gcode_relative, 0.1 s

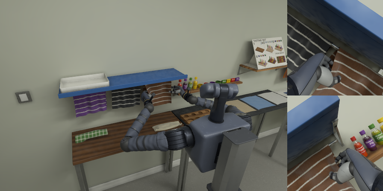R 672 -50 1166, 61 78 -15, 78 -55 30, 17, tips 15 25 124, 15 69 125, 7 43 74, -10 40 66, -21 39 60. L 668 139 1169, 65 -74 -15, -74 -60 -30, 14, tips 15 -26 125, 15 -68 125, 6 -43 74, -10 -40 66, -21 -39 59. Base. Camera -568 616 1816, 84 -29 -45, -32 -95 -1

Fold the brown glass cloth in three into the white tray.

T1 G91 G1 X0.0 Y0.0 Z0.0 A0.0 B0.0 C0.0 S16.7
T2 G91 G1 X0.2 Y0.8 Z0.5 A0.0 B0.0 C0.0 S10.2
T2 M100 (thumb) 0.1 -1.0 -1.1
T2 M100 (index) 0.1 0.8 -1.2
T2 M100 (ring) -1.0 0.0 -1.1
